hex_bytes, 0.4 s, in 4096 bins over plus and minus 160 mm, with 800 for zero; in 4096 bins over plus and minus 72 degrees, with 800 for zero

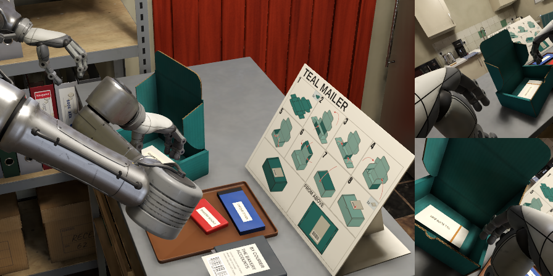R -124 900 1276, 0 100 0, 78 0 62, 66, tips 12 9 134, 25 92 135, 6 92 135, -11 93 131. L -360 826 1537, 33 92 -19, -94 32 -11, 45, tips 14 -20 134, 25 -81 135, 6 -81 135, -12 -81 131. Base. Camera 1864, 0 55 83, 100 0 0

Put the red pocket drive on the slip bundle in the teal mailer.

375A2F7C48018028A85CA8008008008008008008008008008008008008037FD801800800800918800800800800800800800800800800800800800800800
